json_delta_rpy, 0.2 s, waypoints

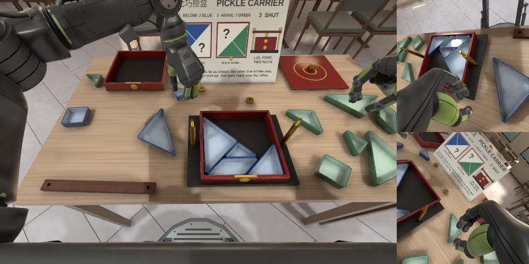R 369 -369 221, -1 0 -100, 92 38 -1, 18, tips 14 30 124, 23 63 126, 6 64 125, -10 40 66, -21 39 59. L 482 53 148, 24 23 -94, 65 69 33, 18, tips 15 -30 124, 24 -63 125, 7 -63 125, -10 -40 66, -21 -39 60. Base. Head 0 55. Camera 94 -2 498, 57 0 -82, 0 -100 0

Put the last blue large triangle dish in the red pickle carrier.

{"right": {"position": {"x": 0.1, "y": 0.0, "z": -0.2}, "thumb": {"thumb_x": 0.0, "thumb_y": 0.1, "thumb_z": 0.0}, "index": {"index_x": 0.0, "index_y": 0.1, "index_z": 0.2}, "middle": {"middle_x": 0.0, "middle_y": -0.1, "middle_z": 0.0}, "ring": {"ring_x": -0.1, "ring_y": 0.0, "ring_z": 0.2}, "little": {"little_x": 0.4, "little_y": 0.3, "little_z": -0.9}}, "left": {"position": {"x": -8.1, "y": 20.9, "z": 2.0}, "rotation": {"roll": 0.0, "pitch": 0.1, "yaw": -15.0}, "thumb": {"thumb_x": 0.2, "thumb_y": 0.0, "thumb_z": 0.0}, "index": {"index_x": 0.0, "index_y": 0.1, "index_z": 0.0}, "middle": {"middle_x": 0.0, "middle_y": 0.1, "middle_z": 0.0}, "ring": {"ring_x": 0.0, "ring_y": -0.1, "ring_z": 0.0}, "little": {"little_x": 0.2, "little_y": 0.1, "little_z": 0.0}}, "base": {"forward": -0.1, "left": 0.2, "turn_left": 0.0}}
